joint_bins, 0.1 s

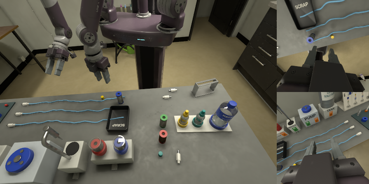R joints 33 16 56 106 -42 -56 2, 457 -297 200, 83 12 -54, 14 -99 0, 47. L joints -35 27 34 88 0 31 34, 386 -40 173, 0 0 -100, -2 -100 0, 40. Torso joints 799. Base. Camera 730 337 596, -58 -32 -75, -41 91 -7

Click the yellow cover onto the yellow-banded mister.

128 128 128 128 128 128 128 128 128 128 128 128 128 128 128 108 128 128 128 128
